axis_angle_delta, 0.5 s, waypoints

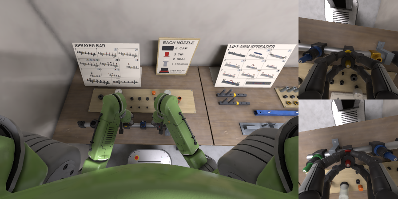R 298 -64 111, 0 0 -100, 14 99 0, 12, tips 19 -14 146, 18 13 145, -18 14 146, -18 -15 145. L 300 136 110, 0 0 -100, -9 100 0, 11, tips 19 13 145, 18 -14 146, -18 -14 145, -18 14 146. Base. Head 0 63. Camera 94 0 804, 45 0 -89, 0 -100 0

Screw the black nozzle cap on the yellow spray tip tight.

right position: 0.0 0.0 -0.1; rotation: 0.00 0.01 -1.00 65.8; gripper: 0.0; thumb: -0.1 0.2 0.0; index: 0.0 -0.3 0.0; middle: 0.1 -0.3 0.0; ring: 0.1 0.3 0.0
left position: -0.1 0.0 0.0; rotation: 0.01 0.00 -1.00 61.4; gripper: 0.0; thumb: -0.1 -0.2 -0.1; index: 0.0 0.5 -0.1; middle: 0.0 0.3 -0.1; ring: 0.0 -0.5 -0.2
base: 0.0 0.0 0.0
